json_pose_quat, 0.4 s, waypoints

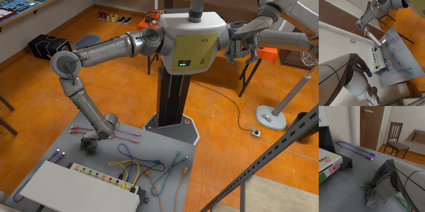R 378 -611 5, 41 -15 -90, -42 -91 -4, 3, tips 18 37 121, 19 65 122, 7 47 79, -11 43 71. L 443 29 567, 50 0 -86, 13 99 8, 17, tips 16 -27 123, 17 -74 124, 7 -47 80, -11 -43 71. Base. Camera 879 -369 923, -63 17 -76, 21 98 4
{"right": {"position": [0.378, -0.611, 0.005], "rotation": [0.029, 0.951, -0.213, 0.220], "gripper": 0.003, "thumb": [0.018, 0.037, 0.121], "index": [0.019, 0.065, 0.122], "middle": [0.007, 0.047, 0.079], "ring": [-0.011, 0.043, 0.071]}, "left": {"position": [0.443, 0.029, 0.567], "rotation": [0.259, 0.076, 0.963, 0.022], "gripper": 0.017, "thumb": [0.016, -0.027, 0.123], "index": [0.017, -0.074, 0.124], "middle": [0.007, -0.047, 0.080], "ring": [-0.011, -0.043, 0.071]}, "base": [0.000, 0.000, 0.000]}

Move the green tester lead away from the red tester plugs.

{"right": {"position": [0.377, -0.610, 0.001], "rotation": [0.029, 0.952, -0.213, 0.220], "gripper": 0.009, "thumb": [0.016, 0.032, 0.122], "index": [0.018, 0.068, 0.124], "middle": [0.007, 0.047, 0.080], "ring": [-0.011, 0.043, 0.072]}, "left": {"position": [0.441, 0.030, 0.567], "rotation": [0.260, 0.076, 0.962, 0.022], "thumb": [0.016, -0.028, 0.123], "ring": [-0.011, -0.044, 0.071]}}
